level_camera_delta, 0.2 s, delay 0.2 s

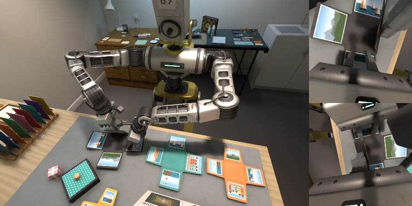R -217 552 440, 18 98 -1, -11 1 -99, 0. L -167 609 401, -50 86 5, 10 0 100, 30. Base. Camera 634, -5 68 73, 100 7 0

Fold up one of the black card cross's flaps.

R496541469499500500501 L500503500500500499501 B500500500
